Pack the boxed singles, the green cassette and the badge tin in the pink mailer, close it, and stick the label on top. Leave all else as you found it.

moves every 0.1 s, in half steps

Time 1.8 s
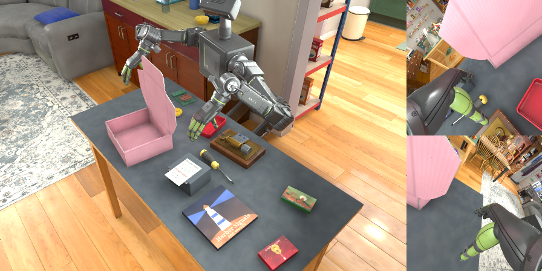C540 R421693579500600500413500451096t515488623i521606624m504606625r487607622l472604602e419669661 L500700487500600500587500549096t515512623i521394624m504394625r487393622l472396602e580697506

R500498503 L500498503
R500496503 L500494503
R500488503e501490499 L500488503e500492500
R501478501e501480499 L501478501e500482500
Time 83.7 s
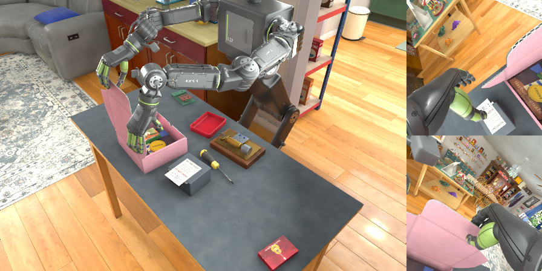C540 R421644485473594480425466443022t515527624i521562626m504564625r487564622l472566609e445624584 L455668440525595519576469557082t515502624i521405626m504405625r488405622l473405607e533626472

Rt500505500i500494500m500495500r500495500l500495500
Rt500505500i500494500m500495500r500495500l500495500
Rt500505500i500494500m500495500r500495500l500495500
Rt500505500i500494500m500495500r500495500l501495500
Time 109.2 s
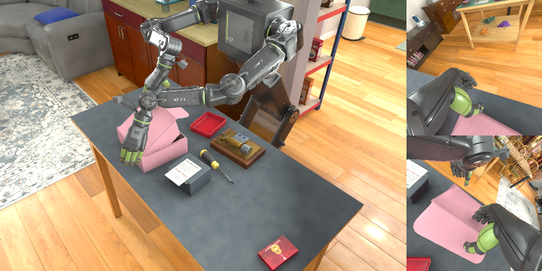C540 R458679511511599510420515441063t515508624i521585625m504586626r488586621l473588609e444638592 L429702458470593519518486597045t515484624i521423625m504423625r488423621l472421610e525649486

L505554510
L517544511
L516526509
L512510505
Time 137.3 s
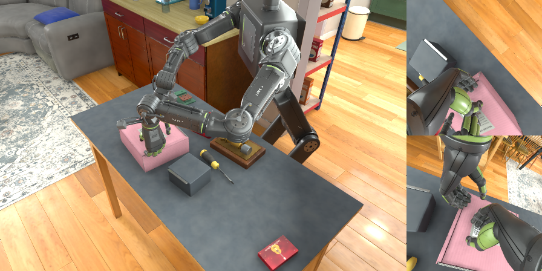C540 R459703485530595496414525455032t515522625i521571625m504569624r487570621l473574609e482647575 L444701469459570559460428557032t515478624i522428625m504433624r488428622l472426609e528655440

R472506504r500505501 Lm501483504
R468506525m500507502r500506502 Lm501483503
R469508539m499508502r500506502 Lm501483503
R469508545r500506502 Lm501482503
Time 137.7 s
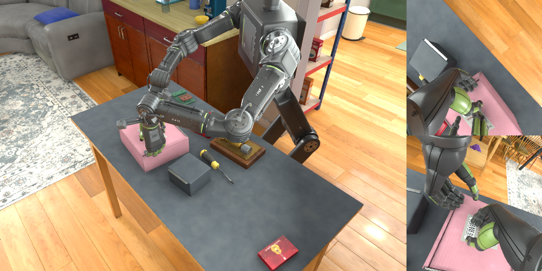C540 R453703489530595495414524455034t515522625i521572625m504571625r488571621l473574609e481647576 L445701469459570559459428557032t515478624i522428625m504432625r488428622l472426609e528655440

R469508545m499507502 Lm501481503
R470510544e486494533
R472510545m499505502r499505501e484490532 Lm501481502
R471510546r498505501
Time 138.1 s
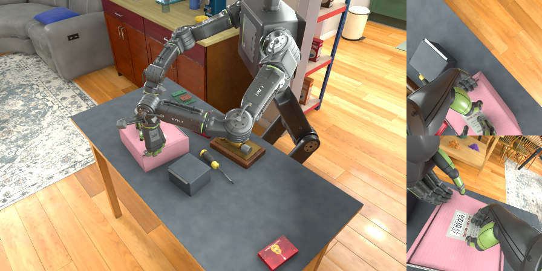C540 R447702497530595495414524455035t515522625i521572625m504573625r488573622l473574609e478645584 L444701469459570559460428557033t515478624i522428625m504431625r488428622l472426609e528655440

R476502541 Lm501481502
R479492535 Lm501481502
R483472530m500503502 L501504501
R485450527m500500501r500498499 L501488501m501480502
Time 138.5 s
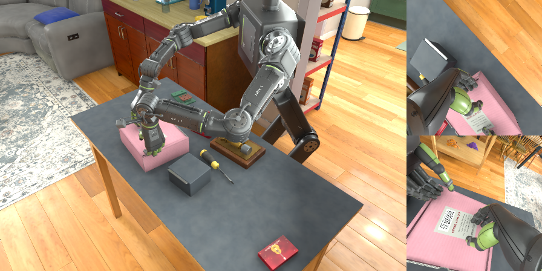C540 R443699504530595495414525455037t515522625i521572625m504577627r487576623l473574609e476644589 L444700469459570559459429557035t515478624i522428625m504426626r488428622l472426609e527655440

R476444546m500496499r501496499 L512468492m501482502
R470450568m500495498 L528450482m500489501
R468450582 L543442469m499506500
R466452583r500499500e491474563 L554442460m499515498
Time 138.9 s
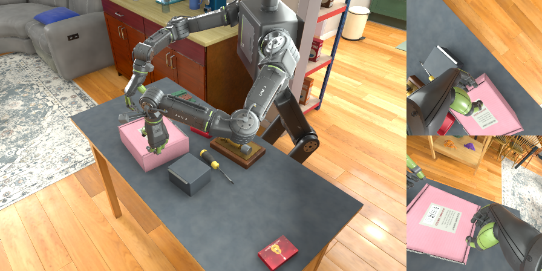C540 R436688518530595495414525455035t515522625i521572625m504572625r488573622l473574609e473640601 L450691463459570559460428557040t515478624i522428625m504416627r488428622l472426609e532652435

R463454581 L558448455m500515498e551470460
R465458576 L554452457
R470466562 L541462465
R480476545 L527474476
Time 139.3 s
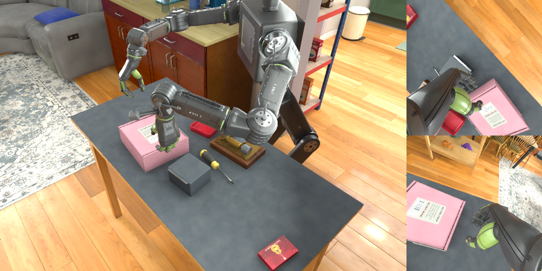C540 R429680533530595495414525455035t515522625i521572625m504572625r488572622l473574609e472635613 L460682455458569559460428557035t515478624i522428625m504428625r488428622l472426609e543646428

R490486526 L517486488
hold
L503496503
hold
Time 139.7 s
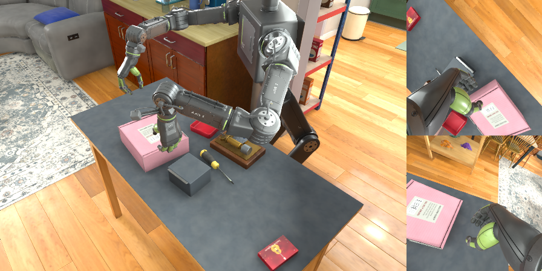C540 R428679535531595495414525455035t515522625i521572625m504572625r488572622l473574609e472634615 L461681453459569559460428557035t515478624i522428625m504428625r488428622l472426609e545645426

hold
hold
hold
hold
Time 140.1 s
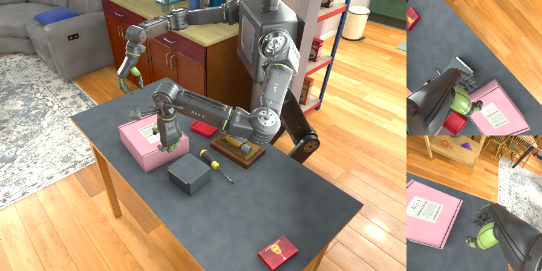C540 R428679535531595496414525455035t515522625i521572625m504572625r488572622l473574609e472634615 L461681453459569559460428557035t515478624i522428625m504428625r488428622l472426609e544645426

hold
hold
hold
hold
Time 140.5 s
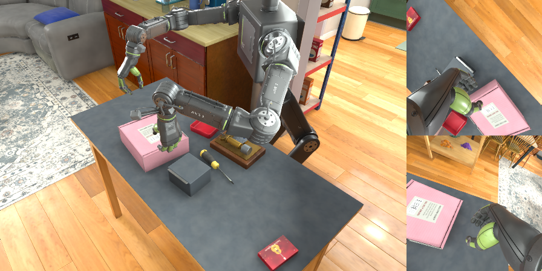C540 R428679535531595496414525455035t515522625i521572625m504572625r488572622l473574609e472634615 L461681453459569559460428557035t515478624i522428625m504428625r488428622l472426609e544645426

done
